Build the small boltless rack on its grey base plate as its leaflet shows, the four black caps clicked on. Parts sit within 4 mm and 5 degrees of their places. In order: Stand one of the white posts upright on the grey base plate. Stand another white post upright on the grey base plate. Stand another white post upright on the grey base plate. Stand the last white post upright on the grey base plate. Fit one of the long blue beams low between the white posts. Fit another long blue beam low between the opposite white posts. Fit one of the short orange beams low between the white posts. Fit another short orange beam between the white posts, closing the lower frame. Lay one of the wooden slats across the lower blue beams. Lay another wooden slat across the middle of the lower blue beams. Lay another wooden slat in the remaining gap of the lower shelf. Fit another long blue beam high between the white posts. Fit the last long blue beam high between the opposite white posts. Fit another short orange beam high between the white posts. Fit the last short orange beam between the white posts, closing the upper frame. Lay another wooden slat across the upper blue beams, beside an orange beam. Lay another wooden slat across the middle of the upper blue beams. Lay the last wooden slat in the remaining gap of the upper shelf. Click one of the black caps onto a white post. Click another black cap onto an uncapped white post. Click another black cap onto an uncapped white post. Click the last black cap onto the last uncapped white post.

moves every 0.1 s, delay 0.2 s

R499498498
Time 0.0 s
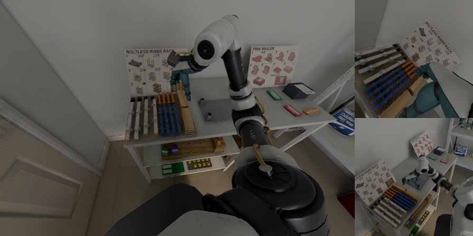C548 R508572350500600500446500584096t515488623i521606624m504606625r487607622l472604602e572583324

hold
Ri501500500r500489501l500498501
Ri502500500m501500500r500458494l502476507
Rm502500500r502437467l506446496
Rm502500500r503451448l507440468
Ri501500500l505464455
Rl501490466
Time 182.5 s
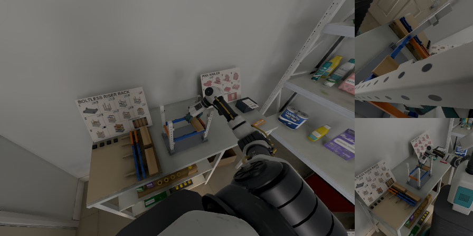C545 R528642384489596524408500460044t515516624i524575625m506575625r490542556l478542551e578602310

R500503499
R499501498
hold
hold
hold
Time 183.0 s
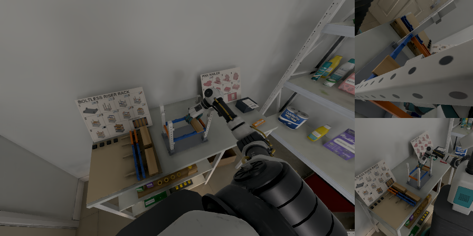C545 R528644384489596524408500460044t515516624i524575625m506575625r490542556l478542551e577603310

Rt501518497i499491499m500491498
R500498498t500506499i500497499m500497499
Rt500499500i500501500m500501500
R500497498t500497500i500503500m500503500
R500489498t500496500i500505500m500505500
R500479499t500499500i500501500m500501500
R496468500t500496500i500506500m500506500r500499502l500499501
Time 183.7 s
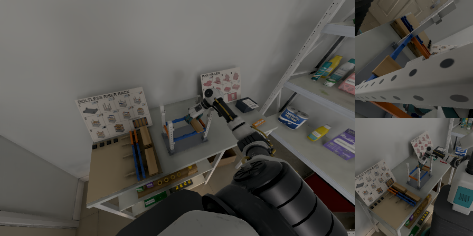C545 R528643384489596524408499460051t515512624i524579625m506579626r490542556l478542551e578603310

R490462500t500497500r500499504l500498504
R480456501502500500500t500498500l501497504
R472453502503500501500r500499506l501499505
R464452502504500501500
R460452500504500502500r500499505l500500503
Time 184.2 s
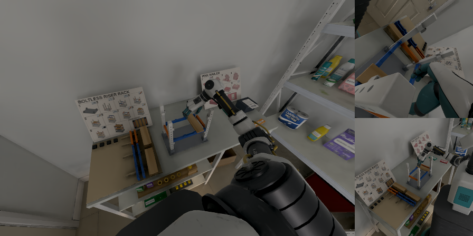C545 R522626385489596526408500460060t515509624i524584625m506584625r490541561l478539555e577599314

R457452499505500502500r500500502
R457453498505500502500r500500502l500500502
R455456495505500502500
R454462493505500502500
R451470489505500502500
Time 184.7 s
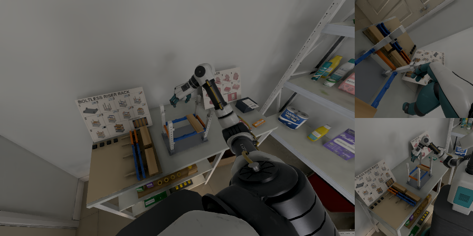C545 R503604385486593533408500460061t515509624i524584625m506584625r490540566l478539559e559600322

R448479486504500502500
R445489481503500502500
R443498479503501502500
R445507477502501502500
R449515477
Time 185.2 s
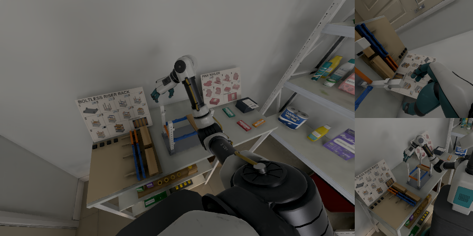C545 R475596378483590539408499461061t515509624i524584625m506584625r490540566l478539559e531605321

R457527478500501500500
R463538481499501498500
R469547485498501496500
R472552488498501495500
R476555489498501494500
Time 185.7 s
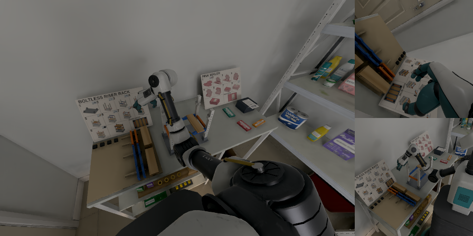C545 R458610370485591538408500462061t515509624i524584625m506584625r490540566l478539559e510613307

R479556490498501494500
R484555492499500494500
R489553494499500495500
R495550495500499496500
R499547497500499497500
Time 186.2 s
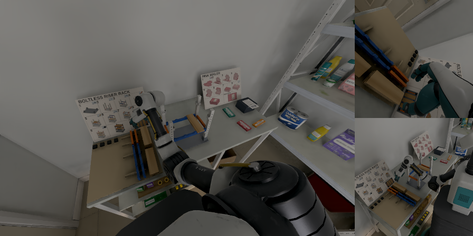C545 R450637366494593535408508463061t515509624i524584625m506584625r490540566l478539559e503618295

R501541498
R501532499
R500518498
R500507498
hold
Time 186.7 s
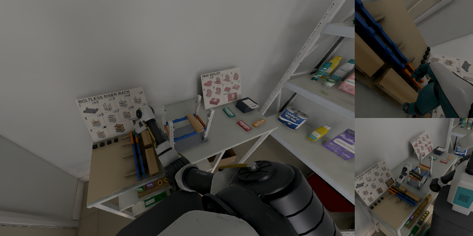C545 R450656366496594535408510462061t515509624i524584625m506584625r490540566l478539559e505621291

hold
R499503498500499500500
R499509498
R499515498
R500516499
R500516499
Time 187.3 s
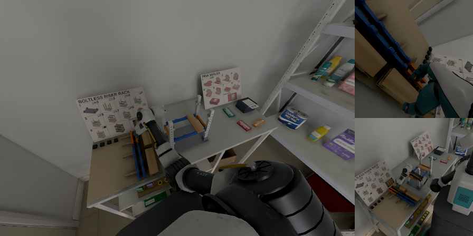C545 R450658366496594535409510461061t515509624i524584625m506584625r490540566l478539559e505621291

R500513498t500505500i500495500m500495500
R500509498
R500504498t500505500i500495500m500495500
R500501499t500504500i500495500m500495500
Rt500504500i500495500m500495500
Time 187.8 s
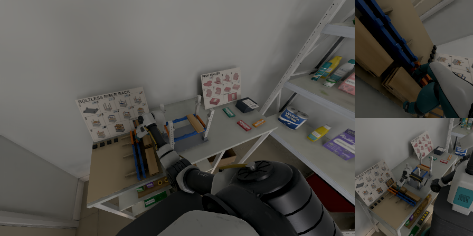C545 R450665365496594535409510461052t515513624i524580625m506580626r490540566l478539559e506622290

Rt500499500i499500500m500495500
Rt501505499i499498499m500498499
Rt501515498i499494499m500495498r500500497l501500498
Rt502523496i499489499m500491497
Rt501523496i499489499m500489497r500500497l501501497
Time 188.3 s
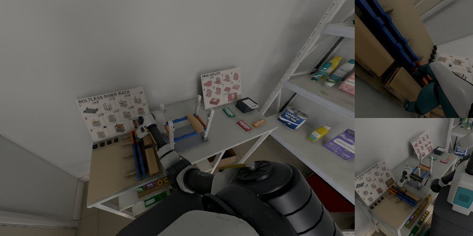C545 R450666366496594535409510461047t515515624i523577625m506577625r490540566l478539559e506622291

R499496499t501523495i499487498m499488497r500500497
R499488499r500500497l500500498
R499478499r500500497l500500498
R499466498m500488497r500500497l500500498
R499458497500501501500
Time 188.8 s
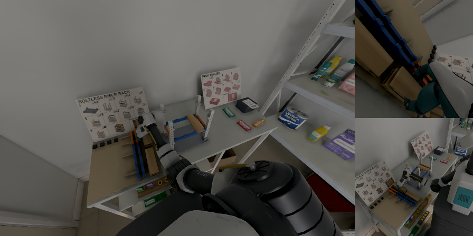C545 R450662366496594535409510461045t515517624i523577625m506576625r490540561l479540555e506622291

R499450497500502502500r500501497l500501498
R500446497500502503500
R503445497500502503500
R508446498500501504500r499501499l500501498
R514447499500501505500
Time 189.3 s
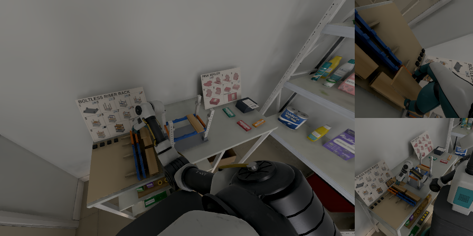C545 R450638365493593535407507463045t515517624i523577625m506576625r490541557l478541552e504620293

R521447500501500505500
R526447500502500505500r500502499
R529447501503499505500
R532449500504499504500
R534452500504499503500
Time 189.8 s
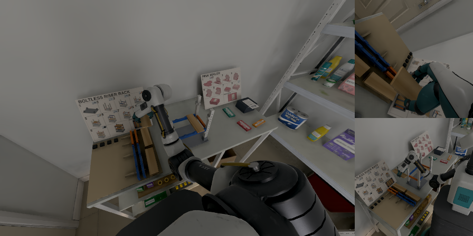C545 R461613366485591538407500463045t515517624i523577625m506576625r490543556l478542550e511618302

R536458501505499502500
R539466504504500501500
R544478507504500499500
R549490510502501497500
R551502510501501495500
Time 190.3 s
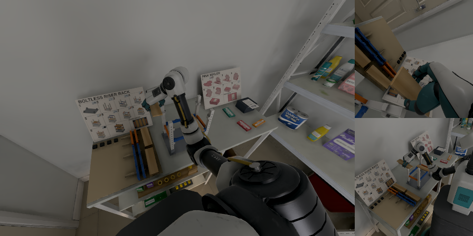C545 R480598368483588544407501463045t515517624i523577625m506576625r490543556l478542550e533613314

R550510509500501495500
R545521505499500495500
R540531502497499495500
R536540498496499495500
R534545496495499496500
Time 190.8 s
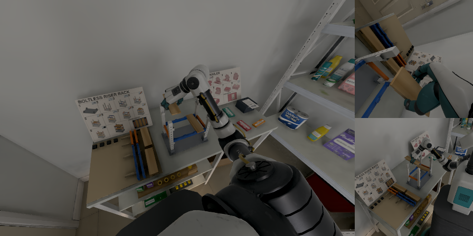C545 R499605372490590543407507463045t515517624i523577625m506576625r490543556l478542550e566606315

R531548494495499496500
R528548494495499497500
R522546494496499497500
R516542495
R508536496
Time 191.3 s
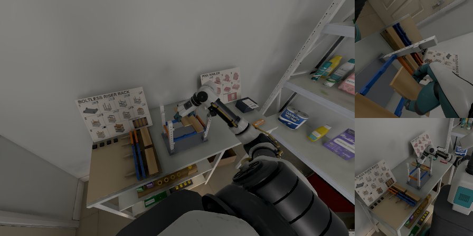C545 R514628370495593536408510461045t515517624i523577625m506576625r490543556l478542550e585602306

R503529498
R500517498
R499506499
hold
hold
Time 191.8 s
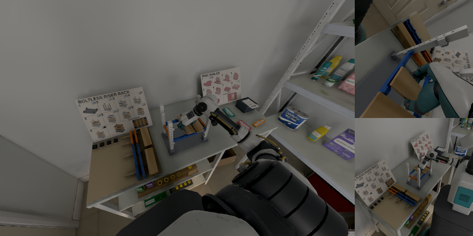C545 R517640369495593535409510461045t515517624i523577625m506576625r490543556l478542550e585605301

hold
R499499499
R498500499499500502500
R498501499
R498503499
R499504499
R499505499
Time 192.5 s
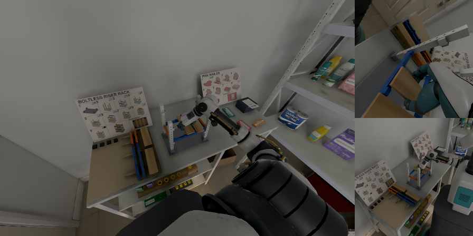C545 R516641369494594534408508461045t515517624i523577625m506576625r490543556l478542550e585606301

R499504499
R499504499
R499503499
hold
hold
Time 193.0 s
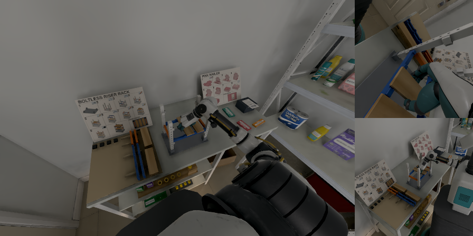C545 R516644369494594534408508461045t515517624i523577625m506576625r490543556l478542550e584607300

hold
R500499499t501517497i499490499m500491498
R500499498t500506499i500497499m500497499
Rt500499500i500501500m500501500
R499498499t500497500i500503500m500503500
R499491499t500496500i500504500m500504500
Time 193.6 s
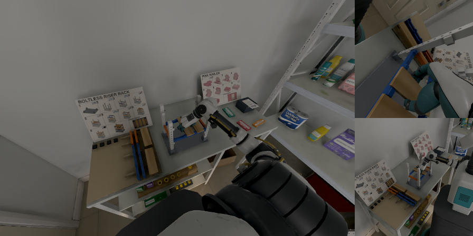C545 R517644368494594534408508461047t515515624i524577625m506577625r490543556l478542550e585607300

R499482499t500499500i500501500m500501500
R497473500t500496500i500505500m500505500r500499502l500499501
R493468501500500501500i500504500r500496504l501498505
R483464502r500499505l500499504
R473462502500501502500r500499503l501498504
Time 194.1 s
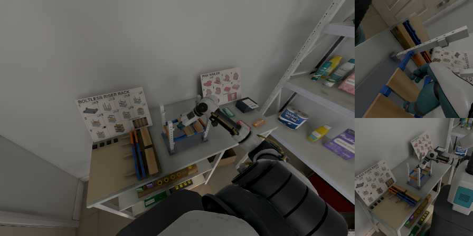C545 R516637368494594535408508461056t515511624i524582625m507582625r490542557l478541551e586603303

R462462502500501503500r500501504l501499504
R456466500500501503500l501499504
R452474494500500503500r500500503
R451483487r500500502
R451493484500500502500l500500501
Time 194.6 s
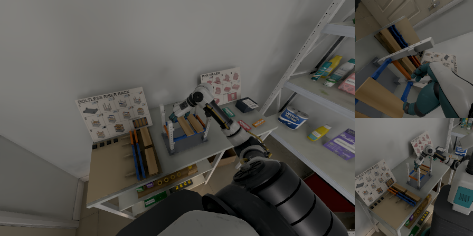C545 R501621369490593534408504462060t515509624i524584625m507584625r490541564l479539558e566612309

R452500484499500502500r500499501
R450506488498501502500r500499501
R449510491
R447513495499502500500
R447515498499502499500
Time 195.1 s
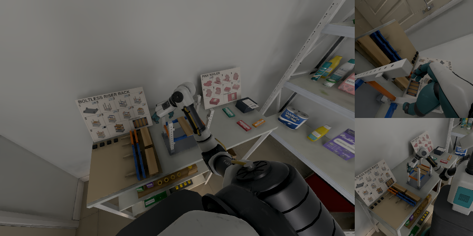C545 R476621363487594532407500462060t515509624i524584625m507584625r490540566l479539560e532622304

R448517501500502499500
R451521502501502498500
R459528505503501498500
R468536507504500499500
R480543511505498500500
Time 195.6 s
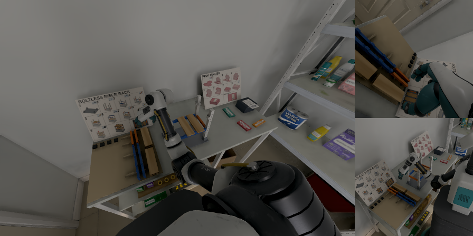C545 R453631364490594532406502465060t515509624i524584625m507584625r490540566l479539560e506619295

R490546512505497500500
R498545512505497500500
R502540510504497501500
R503535506
R502528503
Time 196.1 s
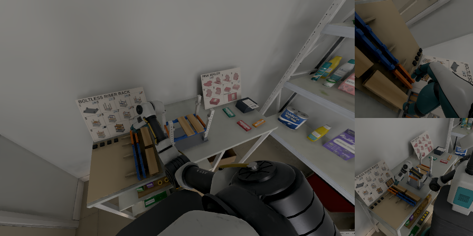C545 R447650369489592538408505462060t515509624i524584625m507584625r490540566l479539560e506620293

R501517500
hold
R500499499
hold
hold
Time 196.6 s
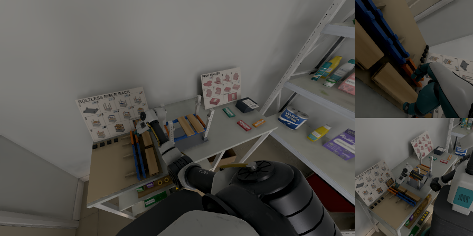C545 R448660370488591539408505460060t515509624i524584625m507584625r490540566l479539560e508621293

R501504499
R501510499501499500500
R501516498
R500516498
R500516498
R500513499t500506500i500495500m500495500
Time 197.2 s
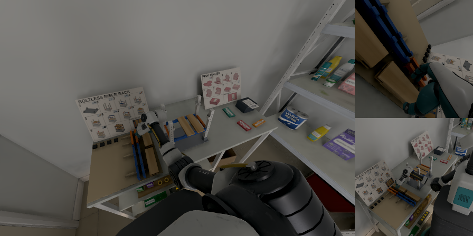C545 R448666370488591539409505460060t515509624i524584625m507584625r490540566l479539560e509622293

R500509499
R500505498i500495500m500495500
R501504498t500504500i500495500m500495500
R500499500t500504500i500495500m500495500
Rt500499500i500501500m500498500
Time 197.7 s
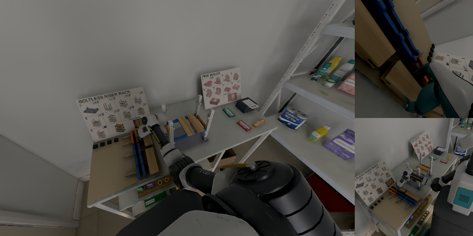C545 R449669371488591539409505460049t515515624i524578625m507578625r490540566l479539560e509622293

Rt501508499i500497500m500497499r500500499l500500499
Rt502517498i499493499m500493498r500500497l501500497
Rt502524496i499489498m499489497
Ri499489498r500500497l501501497
R500497499t502523495i499487498m499487497r500500497l501500497
R500490499l500500498
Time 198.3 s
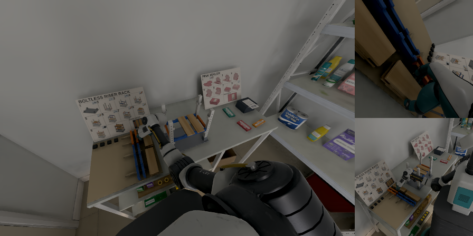C545 R449669371488591539409505460045t515517624i523577625m506577625r490540563l479539556e509622293

R500482499r500500497l500500498
R499474499
R498471497500501500500t501524495r500501497l500501498
R495467495
R494462495500502500500
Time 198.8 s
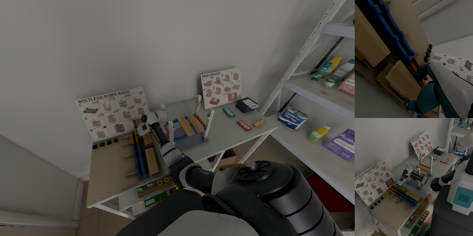C545 R448661370488591539408505460045t515517624i523576625m506576625r490541558l479540553e508622293

R494455495m500488497r499501499l500501499
R496450496500502501500
R500446496500502501500
R504445497500502502500t501524495r500501499l500501499
R510444499501502502500
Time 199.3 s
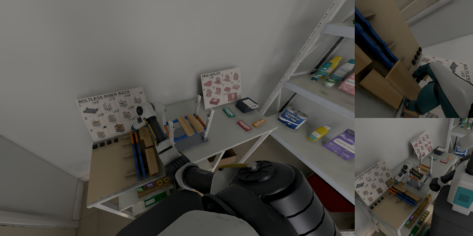C545 R447639369488591540407504463045t515517624i523576625m506576626r490542557l478541552e504619293

R516446501501501502500
R523446503502500502500
R527446503502499503500
R531447504503499502500
R534450503503499501500
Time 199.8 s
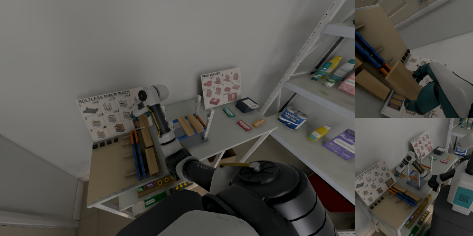C545 R455616370485589542407501464045t515517624i524576625m506576626r490542556l478542551e507616301

R538456503503499500500
R541465502503499499500
R547476503503499498500
R552486504502500496500
R556496504501501495500
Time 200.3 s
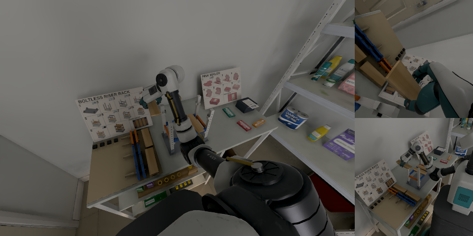C545 R473598372484587547407503462045t515517624i524576625m506576626r490542556l478542551e525612314

R555506502500501494500
R546519500499500494500
R536531499498500496500
R523542497497500498500
R514549496496500500500
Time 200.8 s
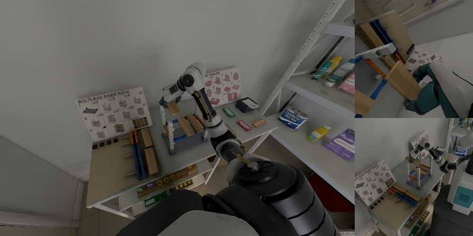C545 R498605374492588546408511463045t514517624i524576625m506576626r490542556l478542551e557608316

R506551492496499501500
R501549490496499502500
R498544487497499502500
R496537486498500502500
R495528487499499502500
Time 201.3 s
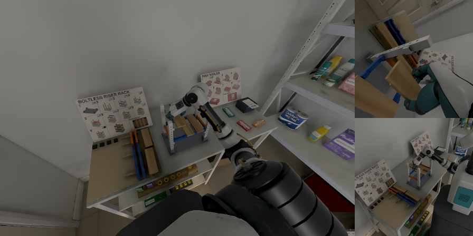C545 R500629370490591540408507462045t514517624i524576625m506576626r490542556l478542551e568614305

R496522489499499501500
R497519494
R499518497
R499512499
hold
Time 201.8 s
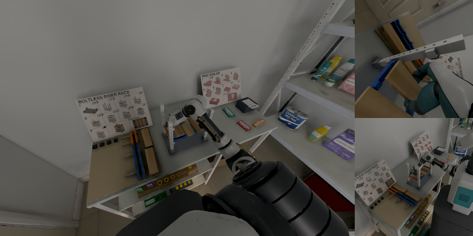C545 R499639367488591539408505461045t514517624i524576625m506576626r490542556l478542551e567619299

hold
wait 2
R499498499501500500500
R498499498502500501500
R498501498
R499503498
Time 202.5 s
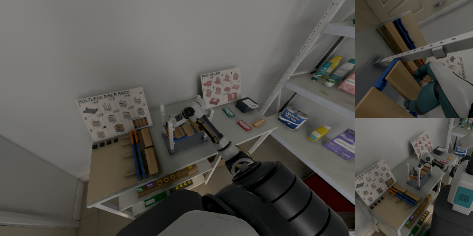C545 R499641367488591540408505461045t514517624i524576625m506576626r490542556l478542551e567620297

R500504499
R500505499
R499505499
R499504499
R499502499
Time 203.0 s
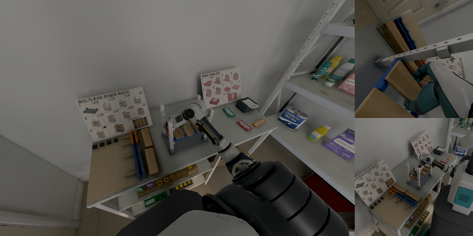C545 R499643366488591541408505461045t514517624i524576625m506576626r490542556l478542551e567621296

hold
hold
hold
Rt500518497i499491499m500491498r500501500
R500498498t500506499i500497499m500497499r500501500
Rt500499500i500501500m500501500r500499500
